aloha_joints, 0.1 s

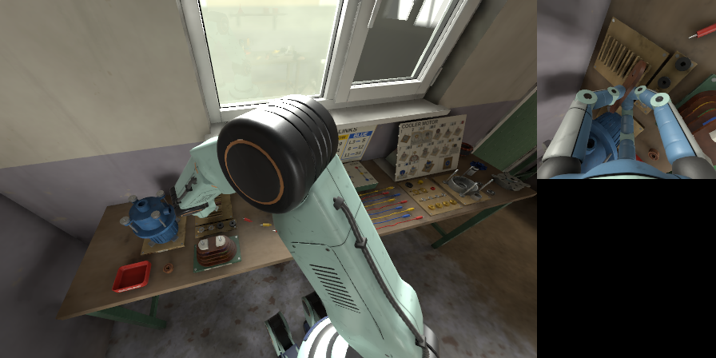R joints -30 25 106 -66 28 -83, 527 208 855, 53 -11 -84, -82 17 -54, 0, tips 0 -10 145, 4 5 146, -5 5 146. Torso joints 177. Base. Head -26 46. Camera 51 175 1428, 63 -30 -72, -44 -90 0
[-0.517, 0.438, 1.852, -1.156, 0.496, -1.448, 0.00, 0.000, -0.010, 0.145, 0.004, 0.005, 0.146, -0.005, 0.005, 0.146, 0.177, 0.000, 0.000, 0.000, -0.451, 0.800]

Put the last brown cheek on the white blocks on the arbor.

[-0.590, 0.389, 1.998, -1.596, 0.590, -0.970, 0.25, 0.000, 0.017, 0.126, -0.027, -0.015, 0.115, 0.026, -0.014, 0.114, 0.177, 0.000, 0.000, 0.000, -0.451, 0.800]
